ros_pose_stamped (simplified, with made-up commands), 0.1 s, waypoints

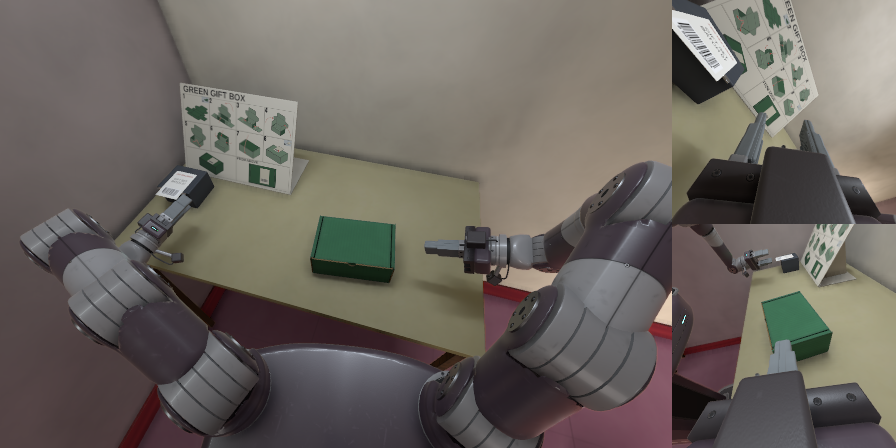R 385 -178 166, 21 90 -37, 97 -22 0, 0. L 492 486 125, 93 -36 6, -26 -52 81, 50. Base. Head 6 53. Camera 16 8 719, 60 6 -80, 10 -100 0
right_pose: {position: {x: 0.3855, y: -0.1782, z: 0.1660}, orientation: {x: -0.647, y: -0.517, z: -0.438, w: 0.348}}
right_gripper: {position: 0.0000}
left_pose: {position: {x: 0.4921, y: 0.4864, z: 0.1249}, orientation: {x: 0.655, y: 0.197, z: 0.577, w: 0.447}}
left_gripper: {position: 0.0501}
base: {forward: 0.0000, left: 0.0000, turn_left: 0.000}
head: {pan: 0.098, tilt: 0.921}

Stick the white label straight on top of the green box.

right_pose: {position: {x: 0.3856, y: -0.1782, z: 0.1659}, orientation: {x: -0.645, y: -0.520, z: -0.437, w: 0.350}}
left_pose: {position: {x: 0.5001, y: 0.5353, z: 0.1160}, orientation: {x: 0.652, y: 0.338, z: 0.500, w: 0.459}}
base: {forward: 0.0000, left: -0.0004, turn_left: -0.001}
head: {pan: 0.090, tilt: 0.922}
